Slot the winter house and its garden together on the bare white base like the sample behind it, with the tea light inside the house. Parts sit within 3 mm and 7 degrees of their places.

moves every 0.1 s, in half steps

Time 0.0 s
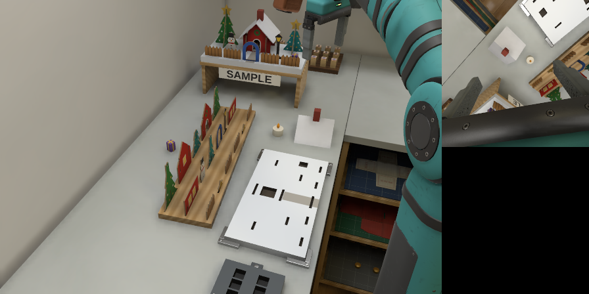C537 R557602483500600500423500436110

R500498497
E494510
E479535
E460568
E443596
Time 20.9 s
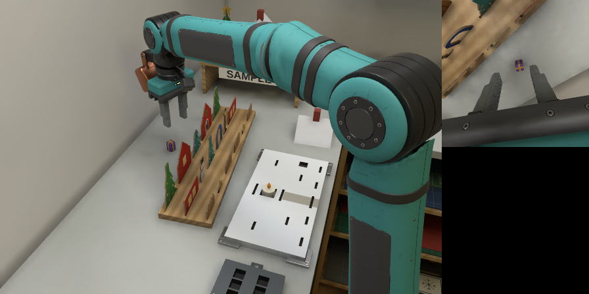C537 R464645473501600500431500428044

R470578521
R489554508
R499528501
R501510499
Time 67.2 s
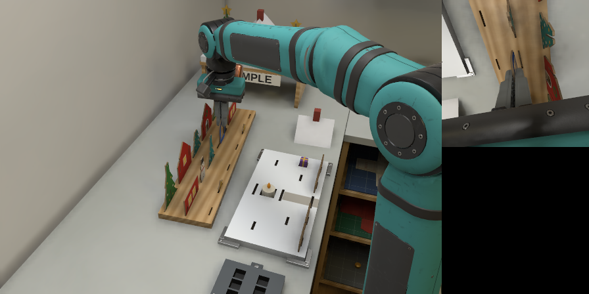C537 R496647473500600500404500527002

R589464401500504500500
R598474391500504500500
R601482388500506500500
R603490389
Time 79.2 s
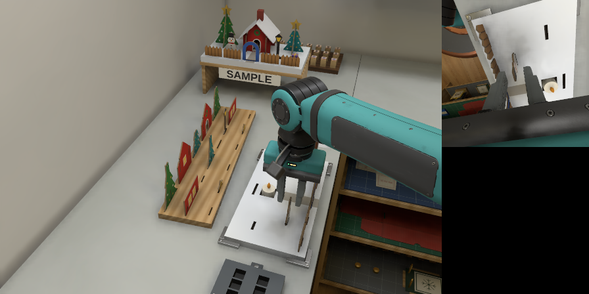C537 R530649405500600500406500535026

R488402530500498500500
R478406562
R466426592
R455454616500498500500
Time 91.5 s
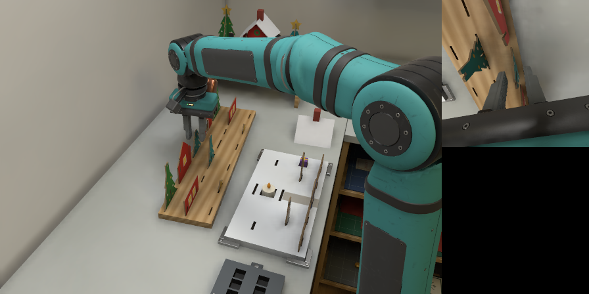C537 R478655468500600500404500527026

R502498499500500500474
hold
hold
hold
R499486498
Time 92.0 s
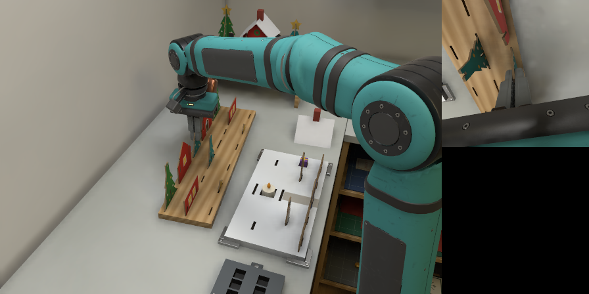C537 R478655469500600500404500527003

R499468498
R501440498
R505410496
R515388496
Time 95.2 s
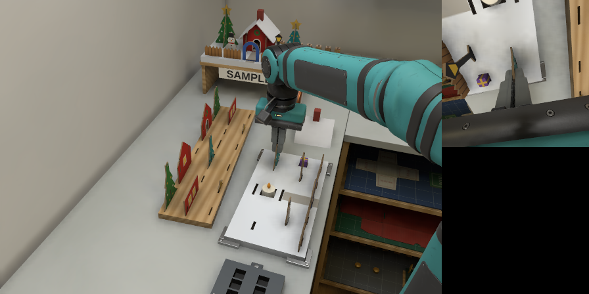C537 R530655454500600500406500534003

hold
R501498497500500500524
hold
hold
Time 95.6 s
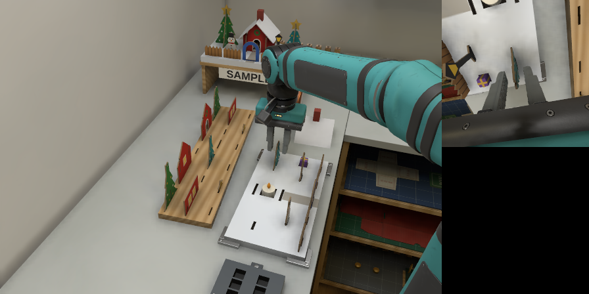C537 R530655454500600500406500534027

hold
hold
R500482500
R500462500
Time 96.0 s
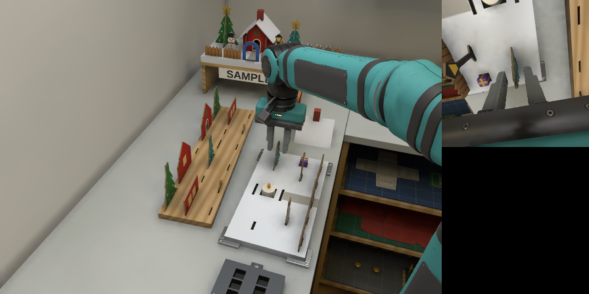C537 R530654454500600500406500534027

R498434501
R495412504
R483400523
R470402547500498500500
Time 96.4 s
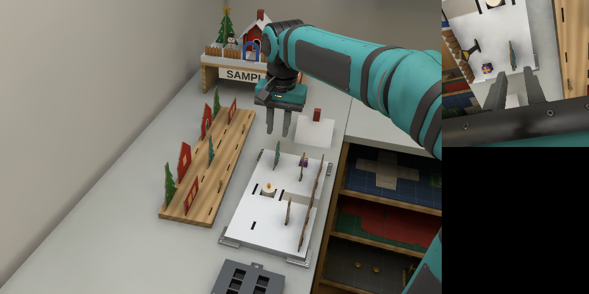C537 R529640456500600500406500534027

R453424575
R441450594500496500500
R430474608500496500500
R426486613500494500500
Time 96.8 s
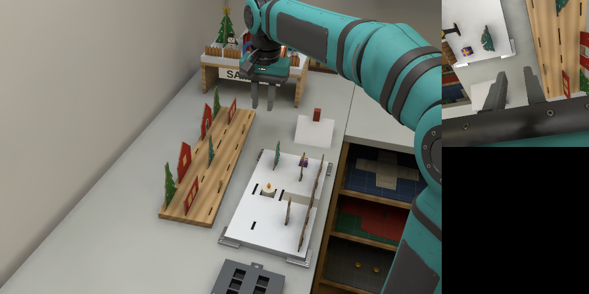C537 R519632471500600500405500532027

R425492615
R426492614500496500500
R426494613501496502500
R425494613501494502500
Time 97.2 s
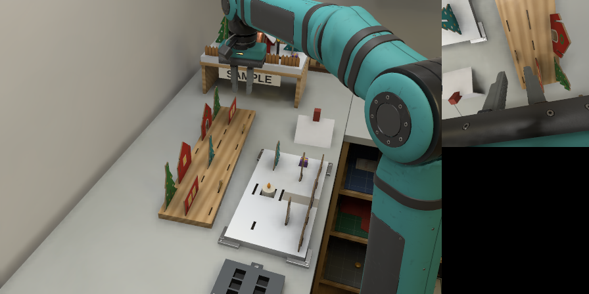C537 R507631490500600500405501530027

R425494612501494502500
R426496613
R431510604500496500500
R438526593
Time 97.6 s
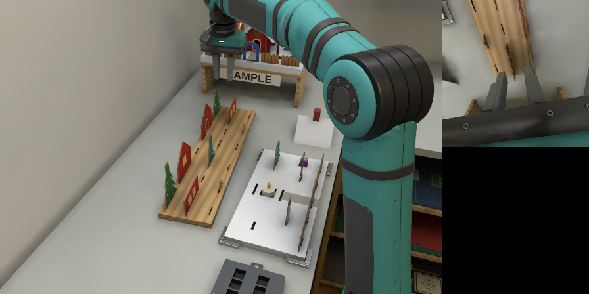C537 R495632508500600500404500527027

R455540567
R473544539
R490534515
hold
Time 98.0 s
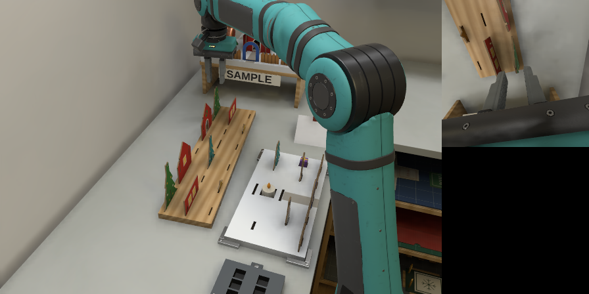C537 R491639515500600499404501527027

hold
hold
hold
R499510496
R499526496
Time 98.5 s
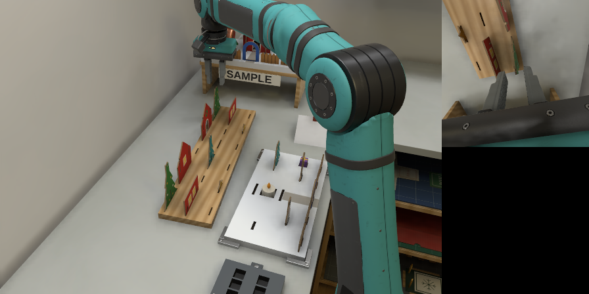C537 R491640515500600500404500527027

R499540496
R501546498
R501540498
R501532498
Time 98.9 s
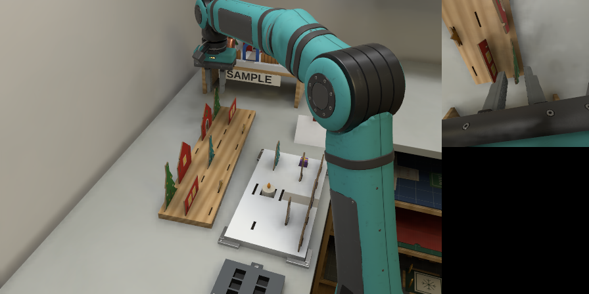C537 R491647515500600500404500527027

hold
R499508498
hold
hold
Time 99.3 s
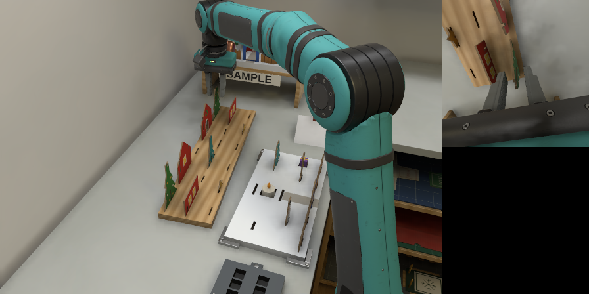C537 R491649515500600500404500527027

hold
hold
R499496496500500500474
hold
hold
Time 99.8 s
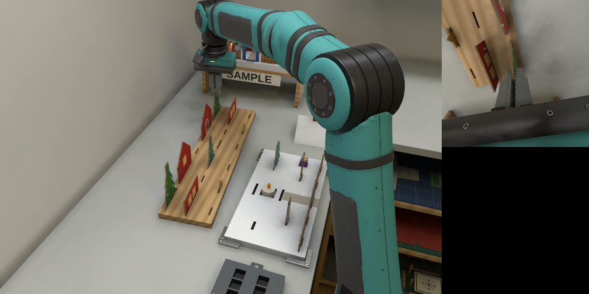C537 R491649515500600500404500527003

hold
R501486498
R501464498
R500432494
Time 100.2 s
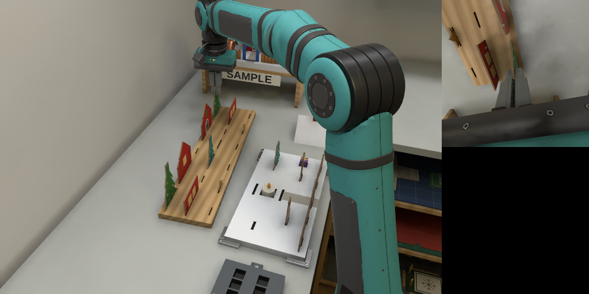C537 R491647515500600500404500527003

R501400487
R504382470
R510376445
R515396413
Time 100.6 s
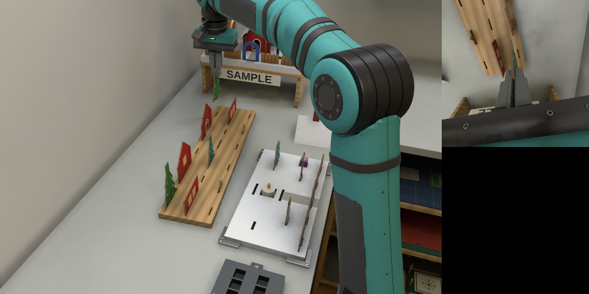C537 R492629510500600500404500527003

R522426384500502500500
R524462364
R528490355500504500500
R527508353
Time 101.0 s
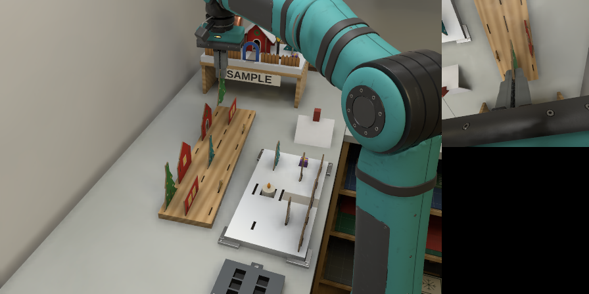C537 R496623489500600500404500528003

R528516352500504500500
R527516352
R528516351500504500500
R527516351
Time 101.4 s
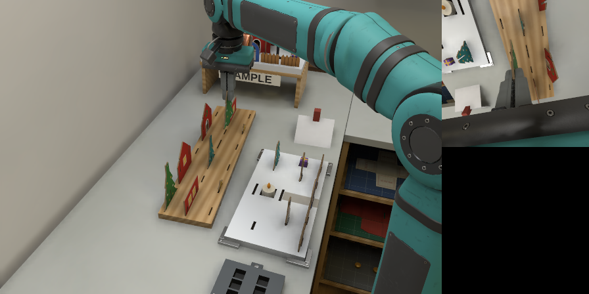C537 R500626466500600501405500530003

R527518353
R527518353498502501500
R528518352498504501500
R528518352
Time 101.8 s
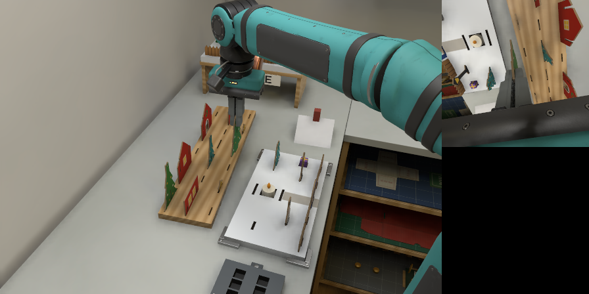C537 R504629445500600500405500531003

R530518353500504500500
R528518353
R529522355500504500500
R527530357
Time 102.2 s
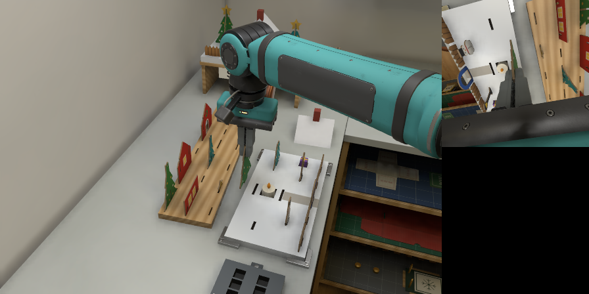C537 R509632419500600501406500533003

R525542366
R520552391498502501500
R514556427
R508548463
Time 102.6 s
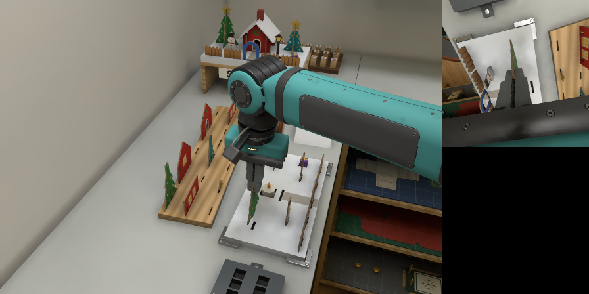C537 R512641402500600501406500535003

hold
hold
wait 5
R502500499
hold
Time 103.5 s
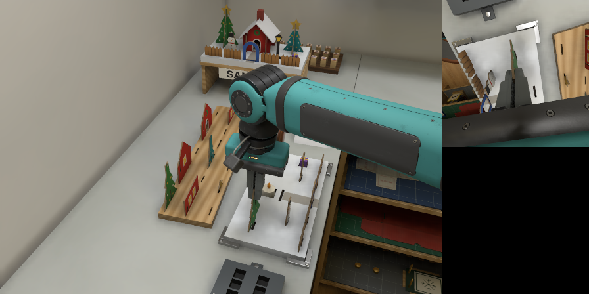C537 R512643402500600500406500535003

hold
R500506500
R500512500
R500518500
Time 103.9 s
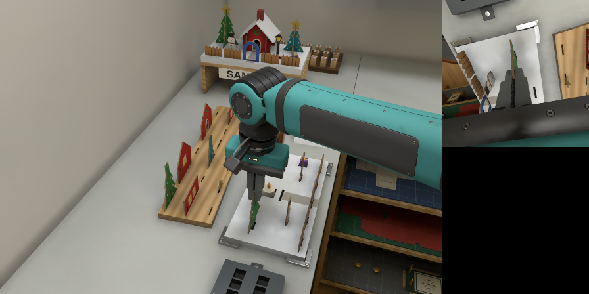C537 R512645402500600500406500535003

R502520499
R501520497
R501518497
R502514499
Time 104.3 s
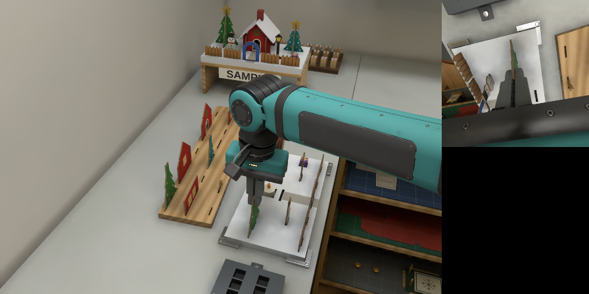C537 R512648402500600500406500535003

hold
hold
hold
R500500500500500500524
hold
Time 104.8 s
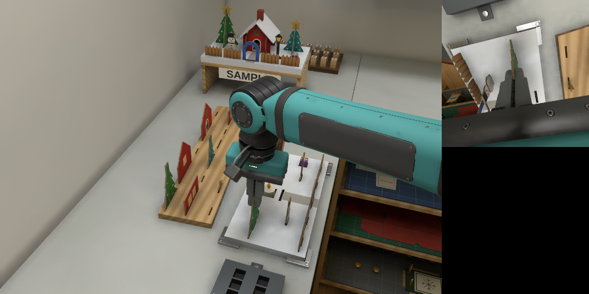C537 R512649402500600500406500535008

hold
hold
R501486497
R501466497
